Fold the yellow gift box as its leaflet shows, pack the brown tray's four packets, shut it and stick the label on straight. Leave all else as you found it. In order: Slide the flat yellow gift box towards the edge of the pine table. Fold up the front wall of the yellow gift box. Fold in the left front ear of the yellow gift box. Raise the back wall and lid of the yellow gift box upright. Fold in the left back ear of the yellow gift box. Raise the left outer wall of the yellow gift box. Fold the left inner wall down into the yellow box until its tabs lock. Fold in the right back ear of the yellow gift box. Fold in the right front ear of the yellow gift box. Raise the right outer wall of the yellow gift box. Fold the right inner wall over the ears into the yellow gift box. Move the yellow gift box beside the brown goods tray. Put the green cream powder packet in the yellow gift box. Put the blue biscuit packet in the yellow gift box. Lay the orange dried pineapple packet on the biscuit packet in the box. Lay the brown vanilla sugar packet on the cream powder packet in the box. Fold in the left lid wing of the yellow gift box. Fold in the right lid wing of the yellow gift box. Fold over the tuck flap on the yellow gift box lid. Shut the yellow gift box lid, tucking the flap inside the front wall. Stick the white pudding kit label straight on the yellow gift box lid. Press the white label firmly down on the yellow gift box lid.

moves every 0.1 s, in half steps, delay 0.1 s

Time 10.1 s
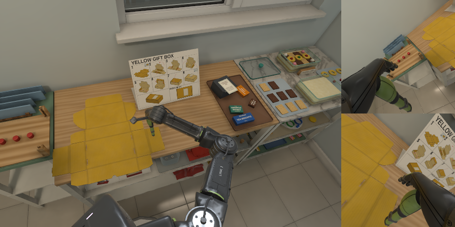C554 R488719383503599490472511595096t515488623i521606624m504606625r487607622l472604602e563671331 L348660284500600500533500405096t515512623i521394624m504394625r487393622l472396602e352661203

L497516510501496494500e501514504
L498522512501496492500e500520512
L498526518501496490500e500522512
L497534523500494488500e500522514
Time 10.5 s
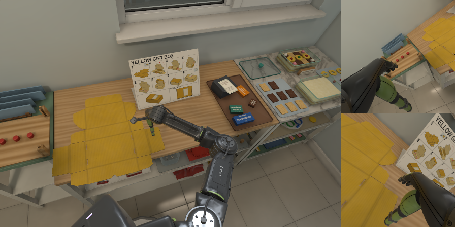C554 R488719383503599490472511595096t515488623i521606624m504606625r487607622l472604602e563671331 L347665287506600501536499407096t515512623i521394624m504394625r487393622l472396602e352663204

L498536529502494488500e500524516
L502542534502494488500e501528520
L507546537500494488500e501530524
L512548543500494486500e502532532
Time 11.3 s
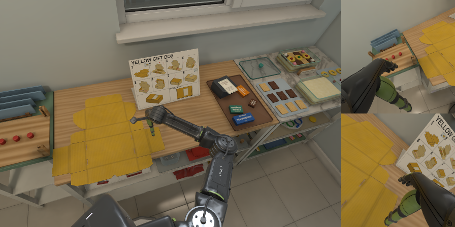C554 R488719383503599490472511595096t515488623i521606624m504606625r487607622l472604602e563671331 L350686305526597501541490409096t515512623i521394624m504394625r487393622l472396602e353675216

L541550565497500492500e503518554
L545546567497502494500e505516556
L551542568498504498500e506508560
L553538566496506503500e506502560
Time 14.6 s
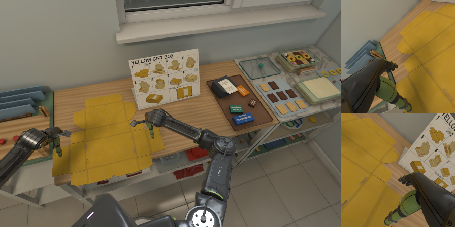C554 R487727383503599489472511595096t515488623i521606624m504606625r487607622l472604602e562675330 L384720352503599490529489405096t515512623i521394624m504394625r487393622l472396602e360669262

R495564495 L495570495
R500538498 L496568497
R502518498 L498554498
L500538500
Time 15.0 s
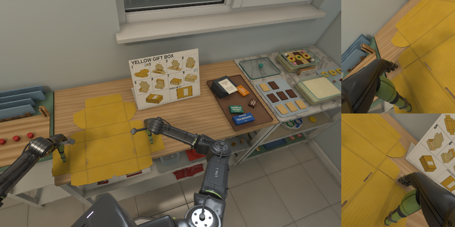C554 R486740383502600492471509595096t515488623i521606624m504605625r487607622l472604602e561680329 L383735352503599490529489405096t515512623i521394624m504394625r487393622l472396602e362676261

L500518500
Rm501502501 L500510498
hold
Lm500498501
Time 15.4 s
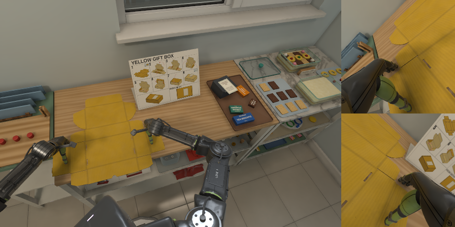C554 R486741382502600493471507595096t515488623i521606624m504605624r487607622l472604602e561680328 L382740352502600491529491405096t515512623i521394624m504395625r487393622l472396602e363678261

R501512496 L501508496m500497501
R502504488m500503501 L505504491
R503498479 L510500483m500496500e493492495
R506498471m501501501 L514502472496498497500
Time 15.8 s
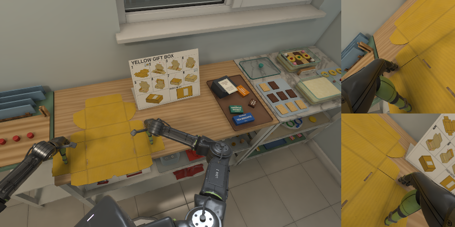C554 R486741382502600493471507595096t515488623i521606624m504608625r487607622l472604602e561680328 L383739351502600492529492405096t515512623i521394624m504394625r487393622l472396602e363678261

R511500462m501497502 L517502459m501501500
R518500451m501495502 L519502445m501504501
R521502445496498499500m500494502 L522502439m501506501
R523502445m500493501 L524502436496498499500
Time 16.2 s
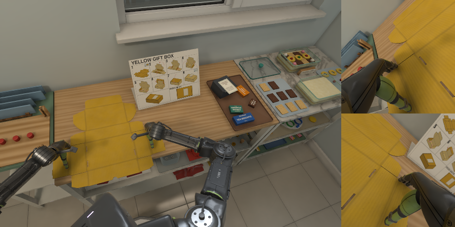C554 R488740375502600492471508595096t515488623i521606624m504612625r487607622l472604602e566680326 L386739344503600491529491405096t515512623i521393624m504389624r487393622l472396602e360677256

R521502447496498499500m500492501 L522502439m501506502
R520502453m500492501 L519502445498498500500m500506502
R515502462e519492491 L516502456i500502501
R509502475m500494501 L511502472496498499500i500501500m500506501
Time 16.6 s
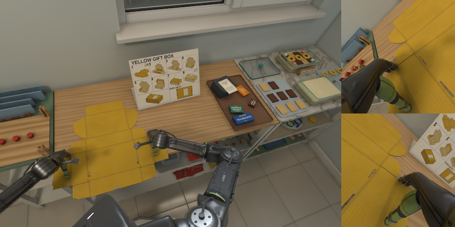C554 R492740365502600492469509595096t515488623i521606624m504608625r487607622l472604602e572680323 L390739333503600492531491405096t515512623i521394624m505392625r487393622l472396602e357678248

R505496489 L502496488m500505501
R504478503m500495500 L496478501
R504462512 L493462509i500499500
R501468508500498500500m500502499 L495468507m499499499
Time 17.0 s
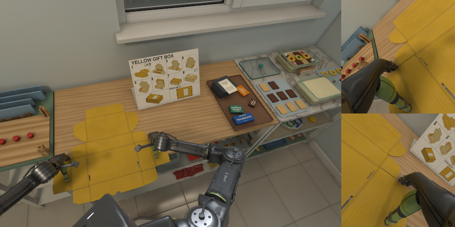C554 R493739362503600490469510595096t515488623i521606624m504602626r487607622l472604602e573679322 L391738330503599490531490406096t515512623i521395624m505396626r487393622l472396602e356677246

Rm500504500 Lm499497499
Rm500504500
R500496500
hold
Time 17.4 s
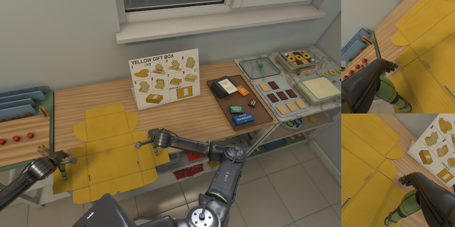C554 R493735363503599490468510594096t515488623i521606624m504605626r487607622l472604602e574677323 L390734331503599490531489406096t515512623i521394624m504395625r487393622l472396602e356675247

Le504512497
L502496500e509532495
Le515546492
Le517548492
